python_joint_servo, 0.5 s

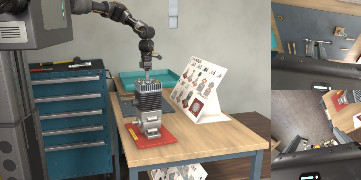R joints 128 25 -128 83 -75 36 141, 585 -293 498, 0 0 -100, 0 100 0, 110. L joints 78 61 -111 88 -58 -5 -53, 453 504 137, 0 0 -100, 18 -98 0, 12. Torso joints 916. Base. Camera 567 -980 518, -12 95 -29, 99 12 -4
right.servo_j([2.226, 0.442, -2.238, 1.444, -1.304, 0.622, 2.457])
right.gripper.move(0.110)
left.servo_j([1.365, 1.073, -1.946, 1.543, -1.009, -0.085, -0.928])
left.gripper.move(0.012)
torso.move(0.916)
base.move(0.000, 0.000, 0.000)

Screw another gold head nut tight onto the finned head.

left.servo_j([1.417, 1.009, -1.836, 1.725, -1.196, -0.139, -0.301])
left.gripper.move(0.010)
